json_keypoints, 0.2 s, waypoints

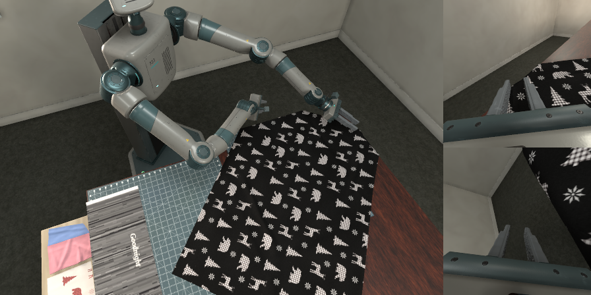R 558 241 1, 14 75 -64, 9 -65 -75, 36. L 1027 264 45, 91 -1 -41, 1 -100 5, 34. Camera 822 -802 1177, -25 50 -83, 91 42 -2
{"right": {"points": [541.9, 150.0, 77.6, 555.5, 258.9, 21.5, 560.7, 222.2, -20.5]}, "left": {"points": [917.7, 265.7, 94.2, 1027.4, 237.0, 46.5, 1027.0, 291.1, 43.8]}}

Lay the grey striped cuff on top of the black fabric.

{"right": {"points": [533.3, 139.1, 115.4, 546.8, 245.1, 54.0, 556.0, 206.3, 14.6]}, "left": {"points": [898.3, 265.5, 128.3, 1008.1, 237.0, 80.7, 1007.7, 291.1, 78.1]}}
